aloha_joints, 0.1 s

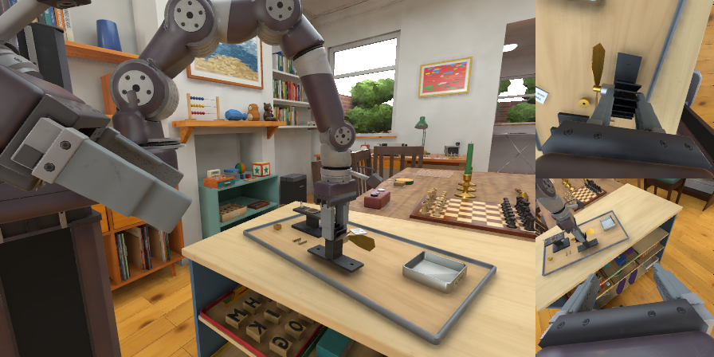R joints -20 -1 44 119 123 40 21, 372 52 277, 36 70 -62, 88 -47 -3, 94. L joints 47 40 30 89 1 22 120, 328 476 89, 0 -1 -100, -21 -98 1, 38. Torso joints 747. Base. Camera 586 -56 326, -65 74 -18, 76 65 -3
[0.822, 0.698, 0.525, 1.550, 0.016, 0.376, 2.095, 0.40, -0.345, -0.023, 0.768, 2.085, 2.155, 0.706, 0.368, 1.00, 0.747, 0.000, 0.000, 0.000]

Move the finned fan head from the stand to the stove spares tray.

[0.817, 0.724, 0.533, 1.535, 0.008, 0.354, 2.107, 0.29, -0.344, -0.023, 0.768, 2.085, 2.154, 0.707, 0.368, 1.00, 0.747, 0.000, 0.000, 0.000]
